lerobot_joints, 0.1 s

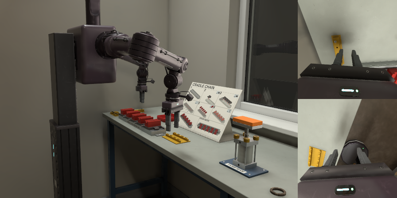R joints 101 98 -118 131 -77 -13 7, 283 -369 130, 0 0 -100, -90 -43 0, 59. L joints 87 48 -111 56 -70 12 -90, 557 439 94, -1 0 -100, -18 -98 0, 26. Torso joints 791. Base. Camera -405 -1378 471, 48 86 -17, 87 -49 0
{"right_j1.pos": 100.8, "right_j2.pos": 97.7, "right_j3.pos": -118.4, "right_j4.pos": 130.7, "right_j5.pos": -77.4, "right_j6.pos": -12.7, "right_j7.pos": 6.6, "right_grip.pos": 54, "left_j1.pos": 87.2, "left_j2.pos": 47.9, "left_j3.pos": -111.5, "left_j4.pos": 56.1, "left_j5.pos": -69.5, "left_j6.pos": 11.5, "left_j7.pos": -89.8, "left_grip.pos": 24, "t1.pos": 791.1, "forward.pos": 0.0, "left.pos": 0.0, "turn_left.pos": 0.0}

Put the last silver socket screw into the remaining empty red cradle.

{"right_j1.pos": 100.8, "right_j2.pos": 97.7, "right_j3.pos": -118.4, "right_j4.pos": 130.7, "right_j5.pos": -77.4, "right_j6.pos": -12.6, "right_j7.pos": 6.6, "right_grip.pos": 54, "left_j1.pos": 83.8, "left_j2.pos": 42.1, "left_j3.pos": -112.6, "left_j4.pos": 40.5, "left_j5.pos": -68.4, "left_j6.pos": 16.8, "left_j7.pos": -90.8, "left_grip.pos": 24, "t1.pos": 791.1, "forward.pos": 0.0, "left.pos": 0.0, "turn_left.pos": 0.0}
